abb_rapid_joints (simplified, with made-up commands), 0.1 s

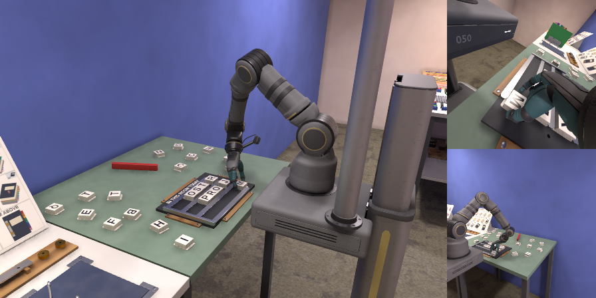R joints -4 45 -34 113 48 76 -144, 314 -57 25, -34 0 -94, 1 100 0, 30, tips 13 10 105, 13 69 105, 6 36 58. Torso joints 549. Base. Camera -130 993 587, 41 -84 -35, -89 -45 3
MoveAbsJ [-3.8,44.7,-33.7,113.0,47.7,76.3,-144.4], v10, fine, tool0;
g_MoveTo 30.2;
Set_thumb [12.8,9.6,104.7];
Set_index [13.1,68.6,105.4];
Set_middle [5.7,36.3,58.4];
Set_torso [549.5];
Set_base [0.0,0.0,0.0];

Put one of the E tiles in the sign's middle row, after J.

MoveAbsJ [-7.0,43.8,-34.1,115.0,49.5,75.4,-143.6], v150, fine, tool0;
g_MoveTo 31.1;
Set_thumb [13.0,9.3,104.6];
Set_index [12.8,68.4,105.4];
Set_middle [5.7,36.1,61.7];
Set_base [-0.1,0.0,0.0];
